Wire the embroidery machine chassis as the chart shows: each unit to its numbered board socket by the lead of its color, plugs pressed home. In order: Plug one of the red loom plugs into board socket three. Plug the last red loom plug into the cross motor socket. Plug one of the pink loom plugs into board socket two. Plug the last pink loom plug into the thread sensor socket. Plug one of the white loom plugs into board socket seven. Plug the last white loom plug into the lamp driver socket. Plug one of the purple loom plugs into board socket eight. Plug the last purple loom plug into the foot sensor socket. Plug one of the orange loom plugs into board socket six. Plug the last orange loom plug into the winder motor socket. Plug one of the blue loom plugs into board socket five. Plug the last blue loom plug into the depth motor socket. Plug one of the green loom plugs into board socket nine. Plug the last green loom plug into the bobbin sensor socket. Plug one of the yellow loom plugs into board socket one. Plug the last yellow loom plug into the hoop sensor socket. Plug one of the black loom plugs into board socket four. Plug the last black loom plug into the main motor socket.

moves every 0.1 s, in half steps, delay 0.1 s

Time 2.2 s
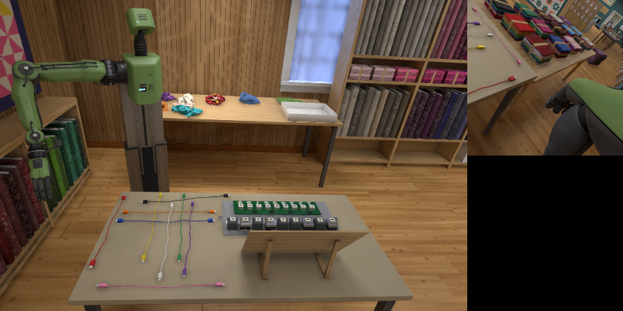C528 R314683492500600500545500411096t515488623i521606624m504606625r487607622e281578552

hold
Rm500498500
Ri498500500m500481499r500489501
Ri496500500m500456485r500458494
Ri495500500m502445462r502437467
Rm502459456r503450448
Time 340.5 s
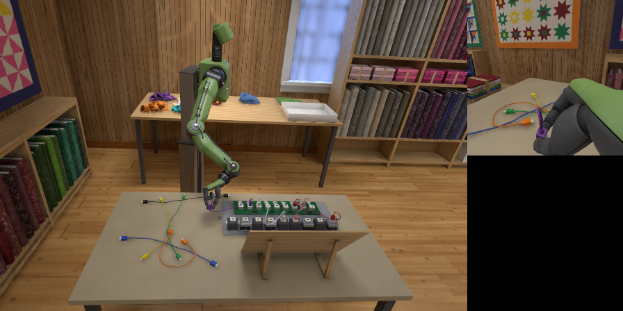C528 R485713515499576435407475472002t516535624i516559625m507545563r490543556e457648591

R501550501e501546501
R500542500e500544500
R500530500e497538497
R501514499e499520499
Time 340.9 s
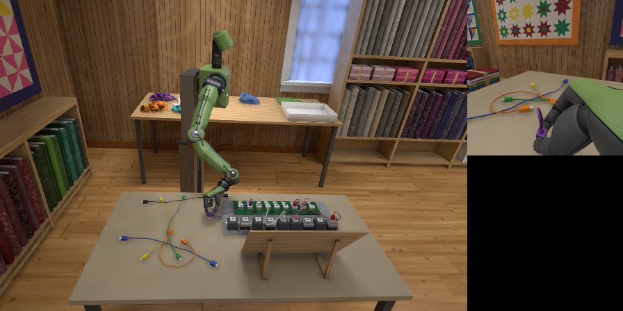C528 R485724515499576436407475472002t516535624i516559625m507545563r490543556e457658591

hold
hold
hold
hold
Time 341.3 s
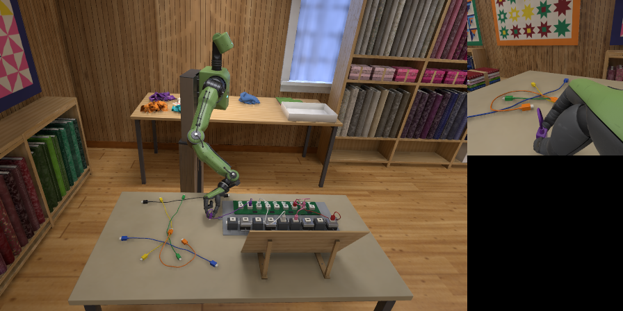C528 R485724515499576435407475472002t516535624i516559625m507545563r490543556e457661591

R517470495496506498500
R539438486490512498500
R559410483487520493500
R570400487488526487500
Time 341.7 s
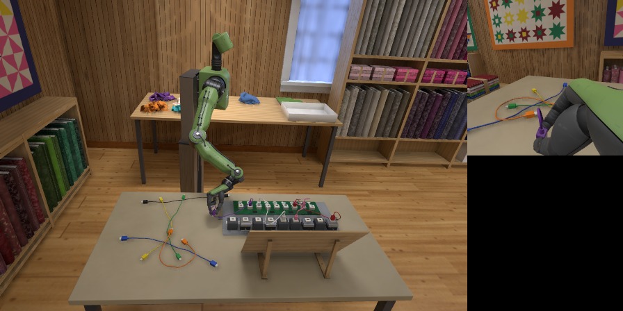C528 R490716513496573432405475479002t516535624i516559625m507545563r490543556e460659589

R585410494494530476500
R589438501501532469500
R559500505505520473500
R525550504505506482500
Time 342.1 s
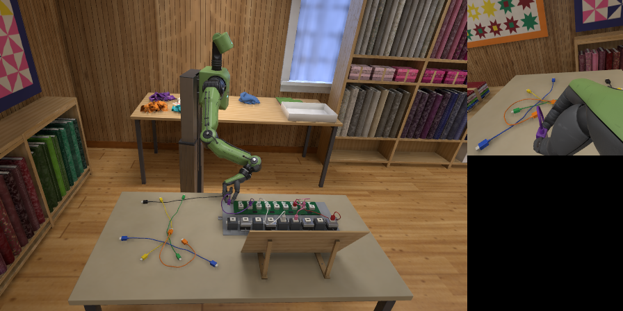C528 R508700512495573432400494501002t516535624i516559625m507545563r490543556e476657586

R503546503
hold
R500502500500498500500
hold
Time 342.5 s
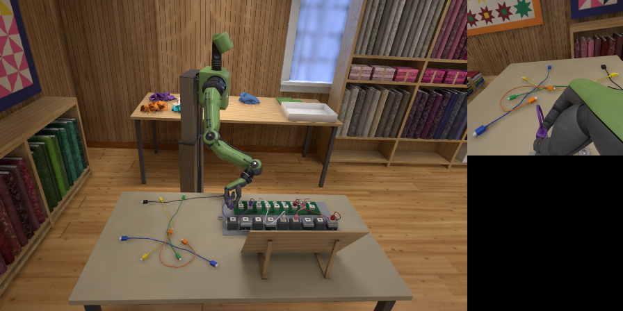C528 R509707512498574433400499502002t516535624i516559625m507545563r490543556e480660588

R501500501
R501502499500498500500
R506516489506490500500
R509532480511484500500
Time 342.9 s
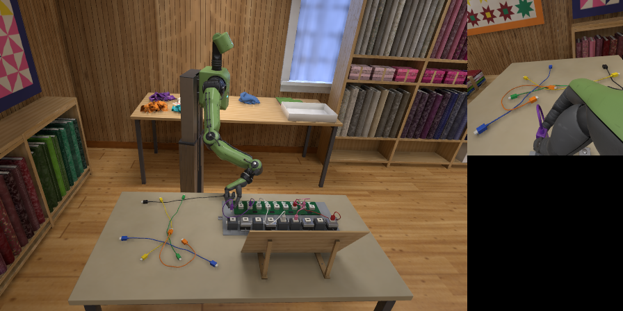C528 R510708511499574433400499500002t516535624i516559625m507545563r490543556e480660588

R506540483510488499500
R503540492506492497500
R501524499503496497500
hold
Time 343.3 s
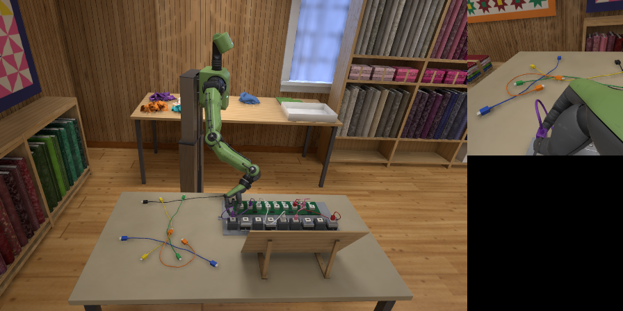C528 R511716509506579438400501491002t516535624i516559625m507545563r490543556e482661589

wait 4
R499500501
hold
hold
hold
R500502500t501515495i502487496
R501506499503500500500t501517494i503485495
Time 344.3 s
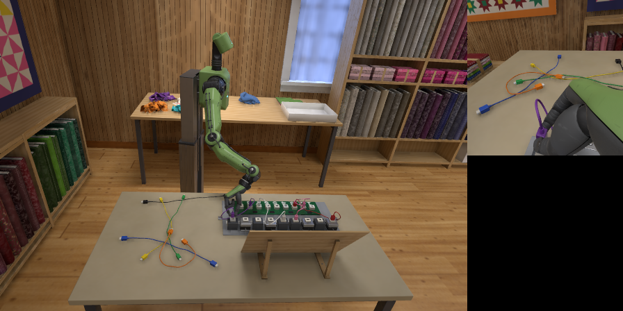C528 R511716509506579439400501491002t516535624i516559625m507545563r490543556e483661590

R501508499
R500508500501498499500i503484494
R501506501
R503504506
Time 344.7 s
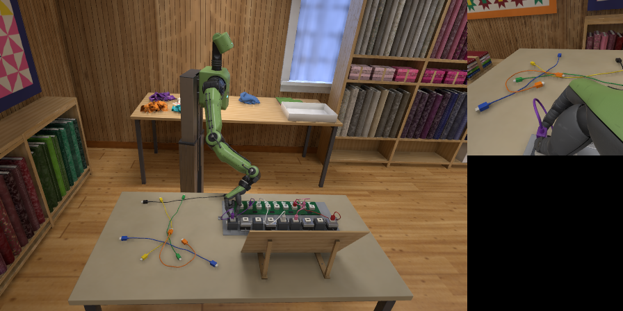C528 R511718509506579440400501491001t515536624i517559625m507545563r490543556e484662590

R504504507
R507504507
R507504507
R504504507
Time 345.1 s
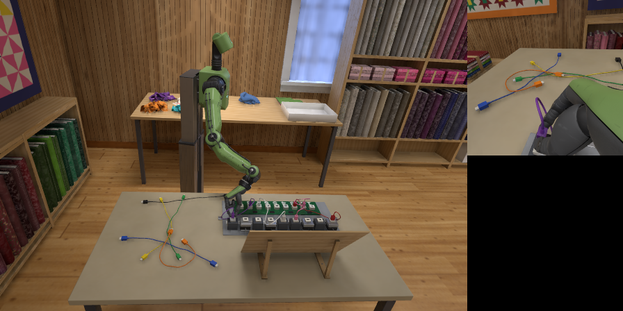C528 R512718510507579440400501491001t515536624i517559625m507545563r490543556e483662590

R500504503
R497504500501500501500t503516495
R497504497
R497506494
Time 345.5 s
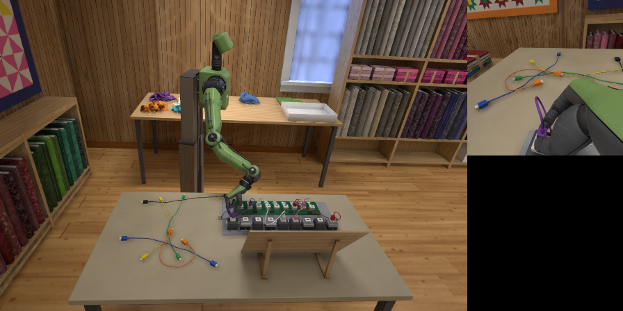C528 R512718511507580440400501491001t515536624i517559625m507545563r490543556e483662590

R497506494500498500500
R497508494500496500500
R497510494
R497512497501498501500
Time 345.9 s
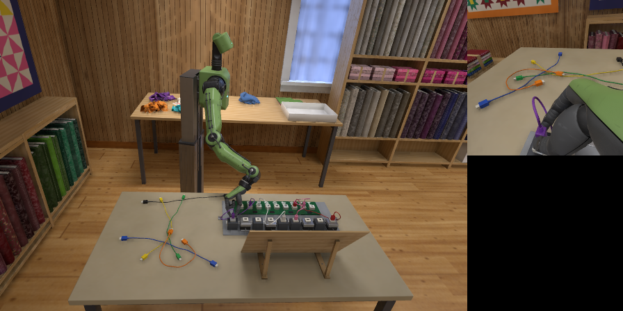C528 R512718510508580440401501489001t517536624i517559625m507545563r490543556e483662590

R497510497501498501500
hold
hold
R499508499
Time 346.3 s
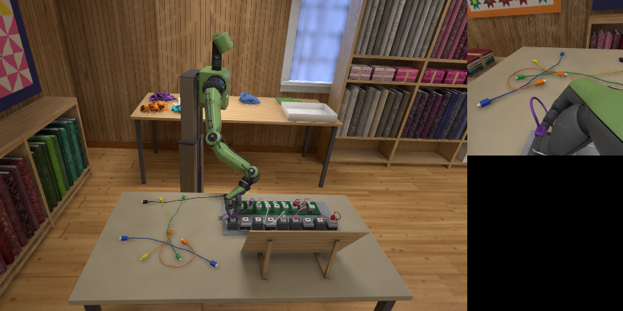C528 R512719509508580440401501488001t517536624i517559625m507545563r490543556e483662590

Rt501519493i502480492
R500512500501498501500t502529486i504471485
R499516501501496501500t502531485i505469484
R499518501501496501500i506469484
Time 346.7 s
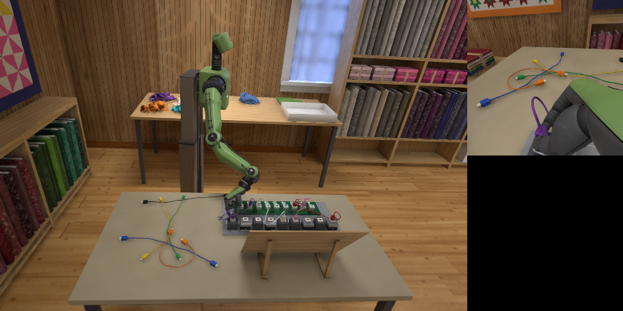C528 R512719509508580441401501488000t518536624i516559625m507545563r490543556e483662590

R500520500503496500500
R499522499503494500500
R499524499503494500500
R499522499503494500500
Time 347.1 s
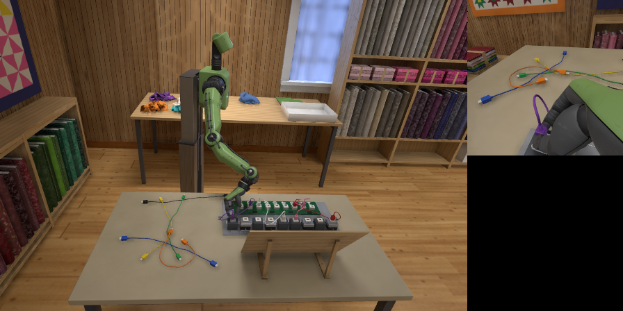C528 R512720510510580441401501484000t519537624i516559625m507545563r490543556e482663591

R499526496
R499526496504498502500
R499524496504498502500
R499524496
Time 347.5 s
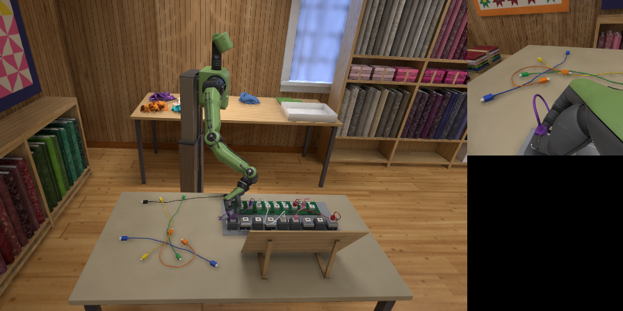C528 R512721510511580442402501482000t519537624i516559625m507545563r490543556e482663591

hold
R499522496503500500500t500524490i504476490
R500514497501506499500t500509497i501492497
R499504499500510500500t500499500i500501500
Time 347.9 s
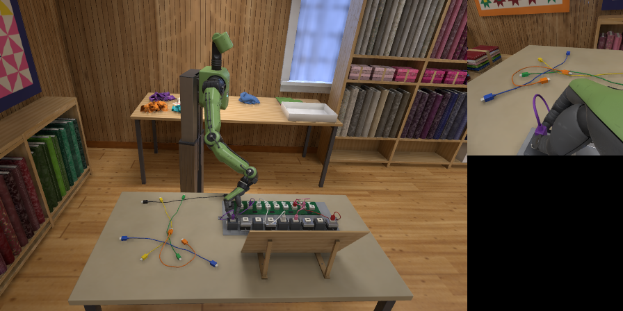C528 R512721510511580442402500482000t519537624i516559625m507545563r490543556e482663591

R499502499t500498500i500502500
R499502499500502500500t500497500i500503500
R497500500t500497500i500503500
hold
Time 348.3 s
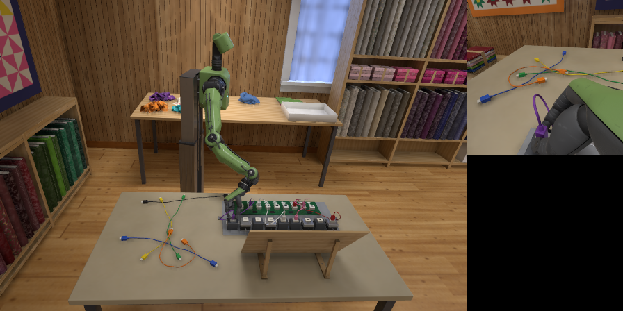C528 R512721509509580441401501486005t519533624i516562625m507545563r490543556e482663591

Ri501500500
R500498503500502500500i500499500
R499486523501506507500t500498500m500499502r500499502
R497470547502508514500t499498500i499500500m500499503r500499503
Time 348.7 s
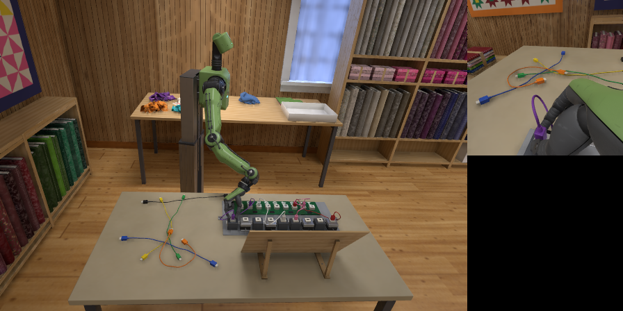C528 R511721510507581441401500487008t519531624i516563625m507545563r490543556e482663591

R495446559498500518500i499501500m500500502r500499504
R494428558495488524500t498495500i500505500m500500502r500499505
R496430537506476530500t498494500i500506500m499500507r500499505
R502440511520468536500t498495500r500499504
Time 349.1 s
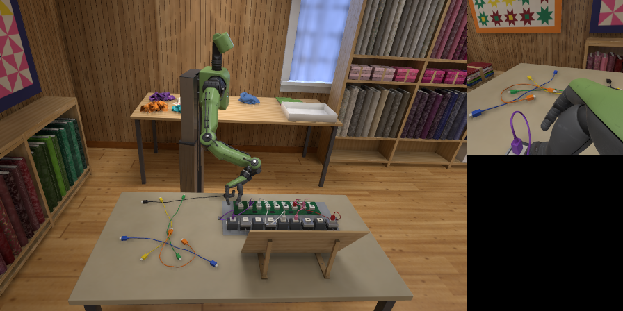C528 R510708522498580440403484483012t517527624i516566625m507544566r490541562e475663590

R507450493529466539500i499503500r500500503
R508456485531468539500t499499500m500500502r500500502
R505456482531468539500m500500502
R503458480534468539500
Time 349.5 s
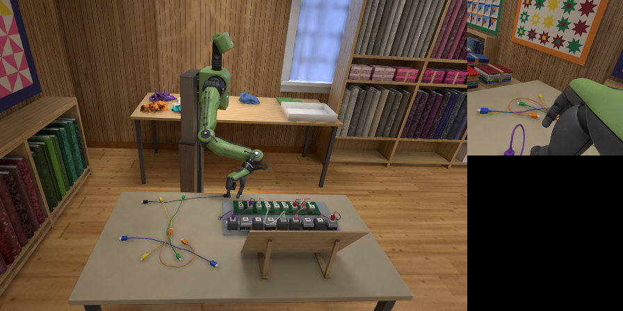C528 R511697520483590459421463451018t516524624i515570625m506543573r490540566e473656585

R499458479534470539500
R496458479534472539500
R494458479534472539500
R492456477536472538500
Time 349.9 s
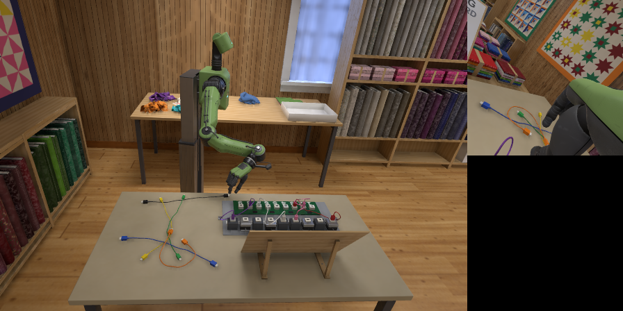C528 R510689517466591475443459429018t516524624i515570625m506543574r490540566e475652583

R488452478536472538500
R486452480536472538500
R484450480537472539500
R481450480537474539500
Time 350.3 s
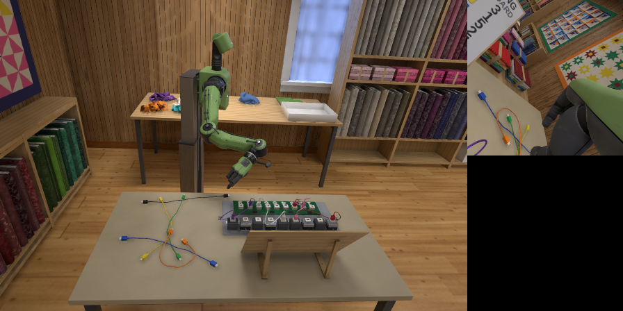C528 R507678513445583490471469409018t516524624i515570625m506543574r490540566e477646580

R478448480536474538500e506472489
R478448482536476535500
R478452485530478529500
R483468491525484523500
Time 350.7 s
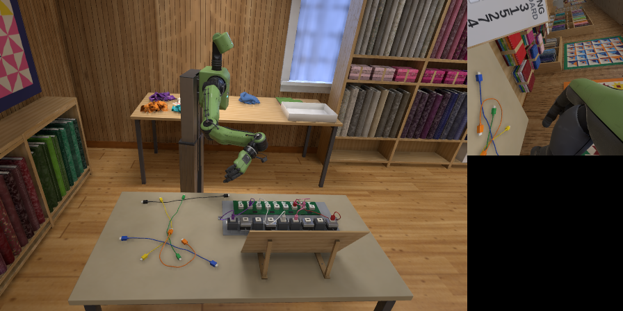C528 R501666509425567498495491401018t515524624i515570625m506543574r490540566e478640577

R492480494512490513500
R497494497
hold
R499500501500500500500
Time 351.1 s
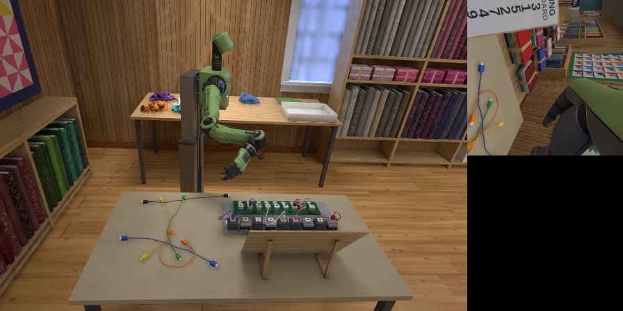C528 R499662507420560498501499400018t515524624i515570625m506543574r490540566e478638577

B500500499
B505500495
R501500501 B513500488
B522500480
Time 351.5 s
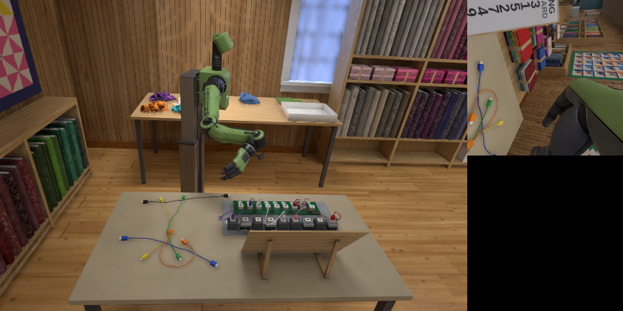C528 R498662507420560499500499400018t515524624i515570625m506543574r490540566e478638576

B531499473
R503502497 B539499465
B546498459
B553498453
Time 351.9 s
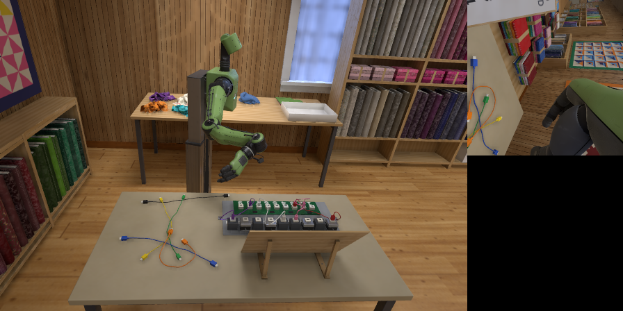C528 R495662501420560506491499400018t515524624i515570625m506543574r490540566e481638573

R500500500 B559497449
B563497445
B566496441
B568496440
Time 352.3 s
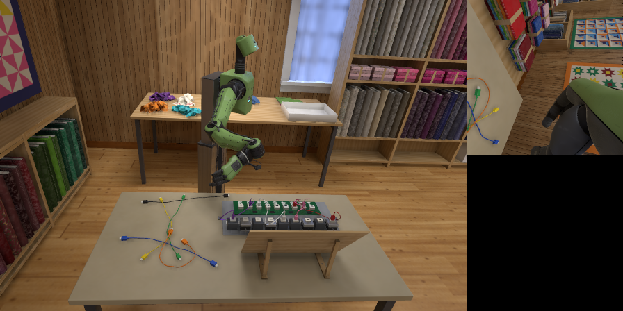C528 R488662493422560519475499403018t515524624i515570625m506543574r490540566e485638566

B569496439
R499500499500500500500 B569496440
B567496441
B564496444
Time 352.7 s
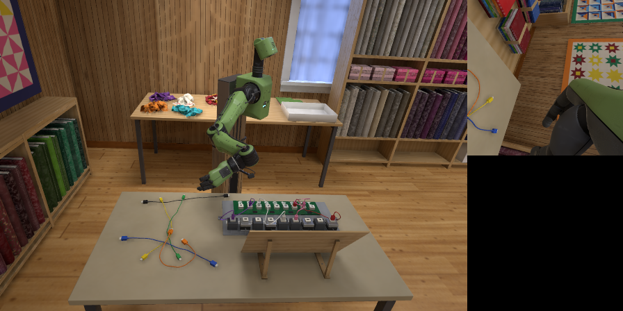C528 R477662485427560533457499410018t515524624i515570625m506543574r490540566e489638557

B560497448
R497500503 B555497453
B549498458
R500500503 B541498464
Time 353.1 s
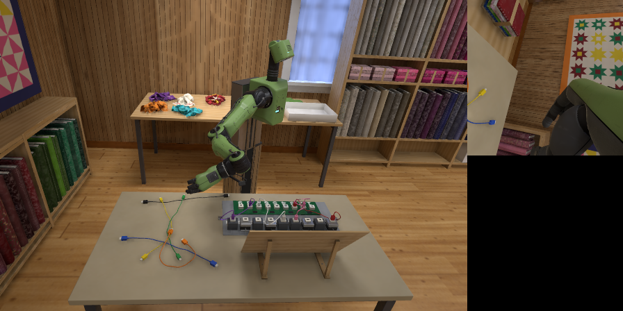C528 R467663478434560546442499418018t515524624i515570625m506543574r490540566e491638547

B534499471
B526499478
B516499486
R501498501 B507499493
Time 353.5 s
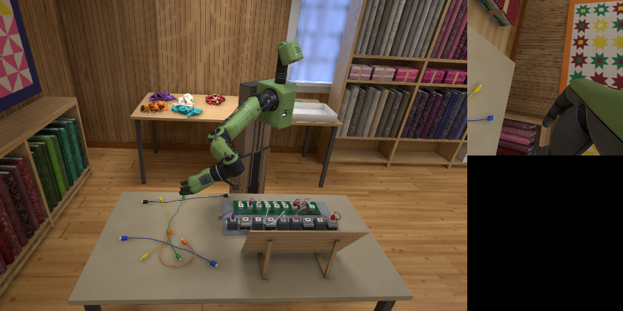C528 R463663476437560550437499422018t515524624i515570625m506543574r490540566e491638543

hold
hold
hold
hold
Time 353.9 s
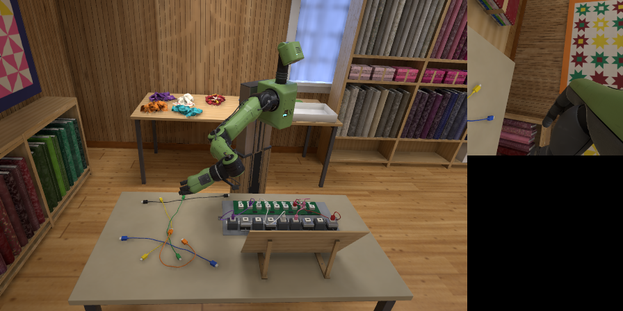C528 R463662476438560550437499423018t515524624i515570625m506543574r490540566e491638543

hold
hold
hold
hold
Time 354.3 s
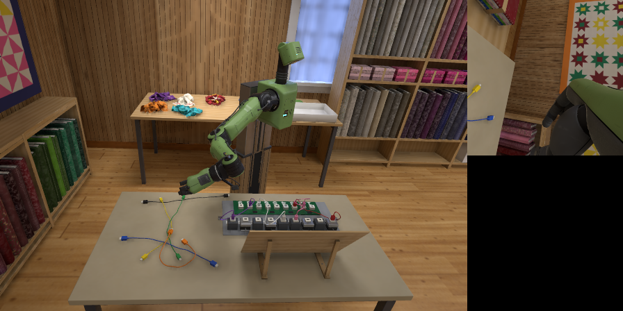C528 R462662476438560550437499423018t515524624i515570625m506543574r490540566e491638543

hold
B500500500
R500504500
R500514500e500514500
R501526501e500528500
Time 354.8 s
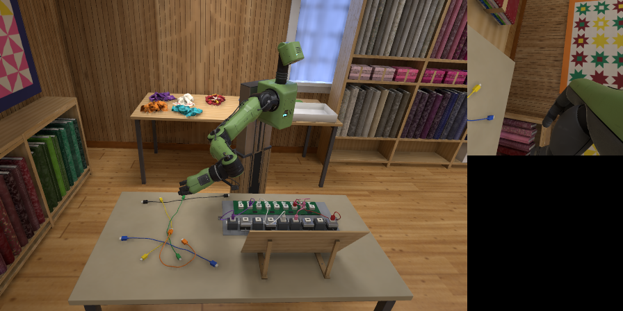C528 R462663476438560550437499423018t515524624i515570625m506543574r490540566e491638543

R500536500e500538500
R500544500e500542500
R500552500e501546501
R500548500e501544501
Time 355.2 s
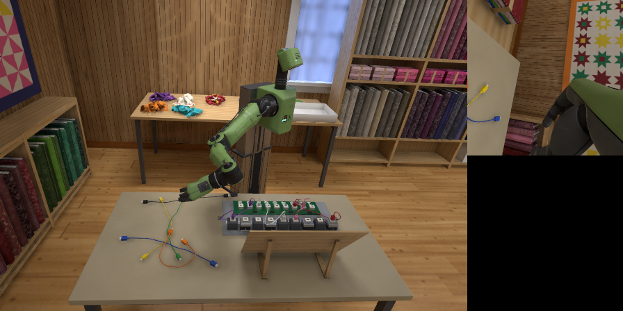C528 R462672477438560550436499423018t515524624i515570625m506543574r490540566e491645543

R500542500e500542500
R503542500e500542500
R503540500e500542500
R500540500e500542500
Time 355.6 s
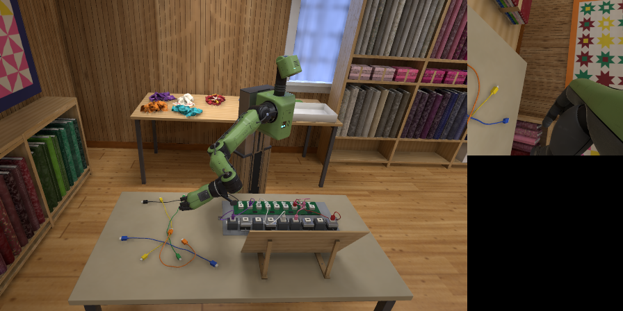C528 R462682477438560550437499423018t515524624i515570625m506543574r490540566e491655543

R500542500e500542500
R500540500e500540500
R500540500e500540500
R500538500e500540500
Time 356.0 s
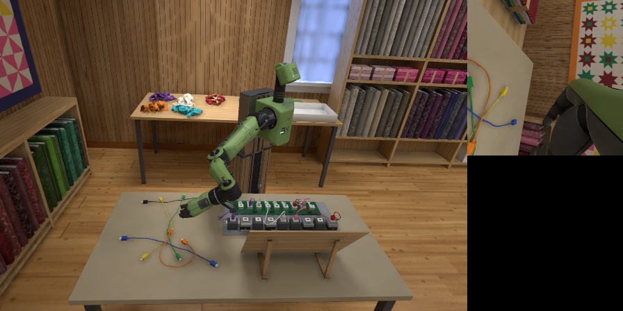C528 R462691477438560550437499423018t515524624i515570625m506543574r490540566e491664543

R501540499e500542500
R501544499e500544500
R500546500e500544500
R501542501e500542500
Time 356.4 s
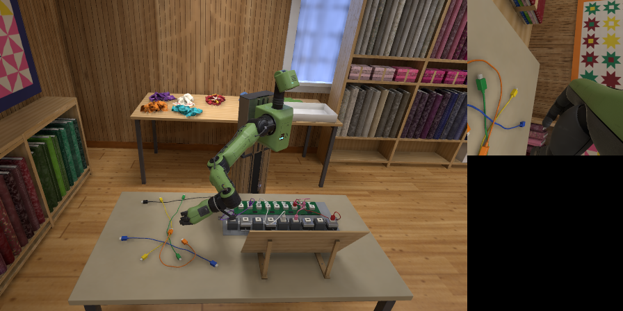C528 R462701476438560550437499423018t515524624i515570625m506543574r490540566e491674543

R501536501e500540500
R500526500e499536499
R500516500
hold
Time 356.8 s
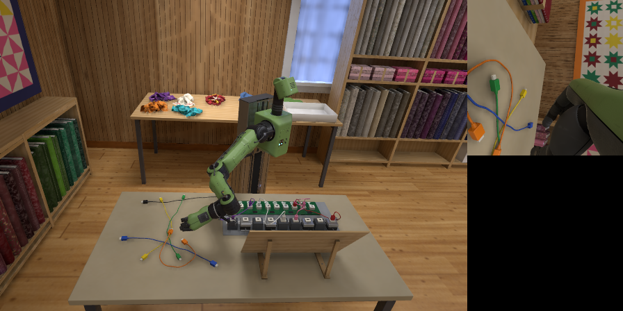C528 R462708476438560550437499423018t515524624i515570625m506543574r490540566e491683543

hold
hold
hold
R499522501499502499500
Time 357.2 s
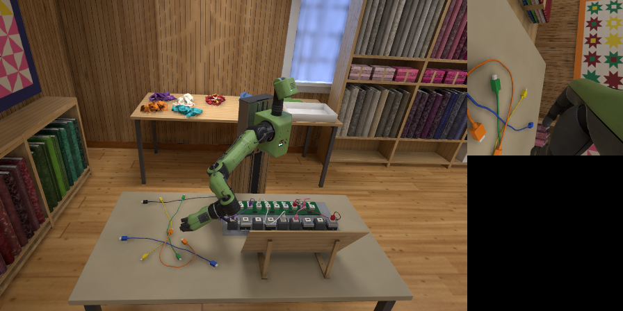C528 R462708477438560550437499423018t515524624i515570625m506543574r490540566e491683543

R498544504499504499500
R496554507500506497500
R494554508500506497500
R496556507497506497500
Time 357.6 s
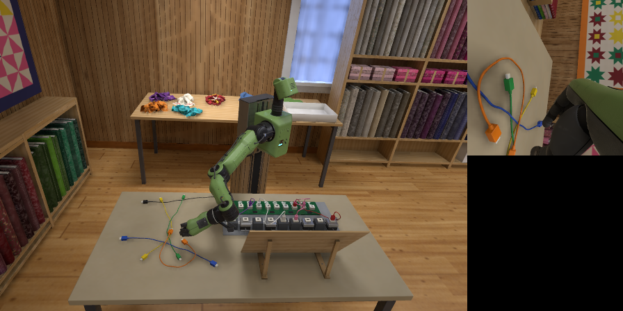C528 R461717478441561552434499425018t515524624i515570625m506543574r490540566e492686543

R497556508
R497558508499502499500
R497556506499502496500
R500546503499500496500
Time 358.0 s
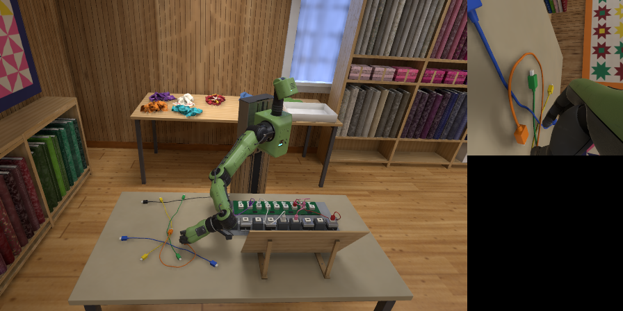C528 R461730480443563553432500427018t515524624i515570625m506543574r490540566e493691545

R501534501499498499500
R500518500
hold
hold
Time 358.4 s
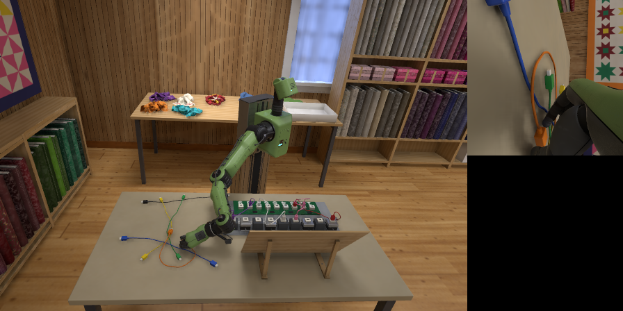C528 R460736480444564552432500426018t515524624i515570625m506543574r490540566e495694546

R501500499t500504500i500497500
Rt500505500i500496500
Ri500496500
Rt500504500i500496500
Rt500504500i500496500
R501500499500500500500t500504500i500496500
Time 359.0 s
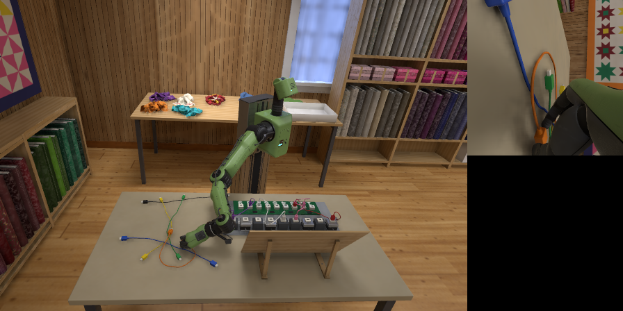C528 R461736480444564552433500426011t515529624i515566625m506543574r490540566e495694546

Rt500504500i500496500
Rt500504500i500496500
Rt500499500i500499500
Rt501504499i501495499
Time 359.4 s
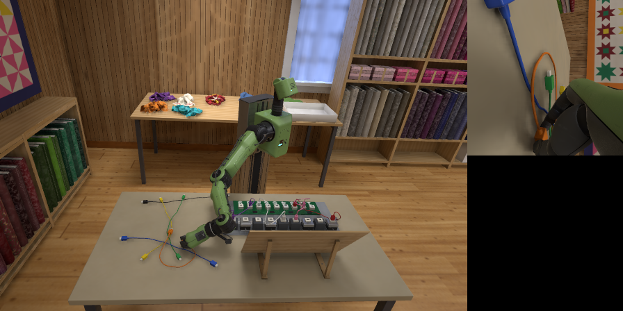C528 R461736480444565552433500426006t515532625i515563626m506543574r490540566e495694546

Rt501509497i501491497m500500497r500500497
Rt501513496i501488496
Rt501510497i501491497m500500497r500500497
Rt501510497i502490497m500500497r500500497
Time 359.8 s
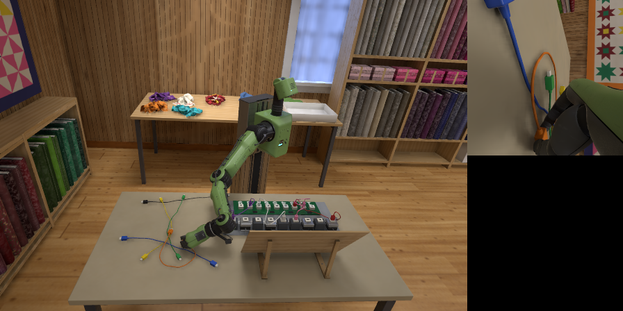C528 R461736480444565552433500426004t515533624i515561625m506544571r490540563e495694546

Rm500500497
Rt501511497m500500497r500500497
hold
Ri501489497m500500497r500501497
Rm500500497
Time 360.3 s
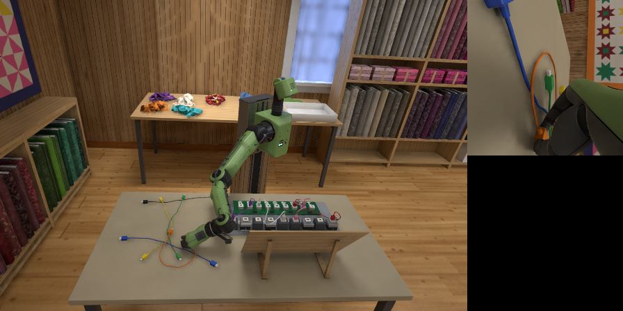C528 R461736480444565552433500426004t515533624i516561625m506544568r490540559e495694546

Rm500500497r500501498
Rt501512496m500501497
Ri502489496r499501499
hold
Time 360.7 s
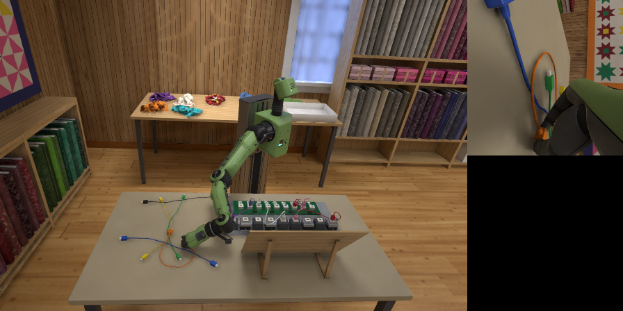C528 R461736480444565552433500426005t515533624i515561625m506545563r490542557e495694546

hold
R499470496503498503500
R493436493507496504500
R490406493510494507500
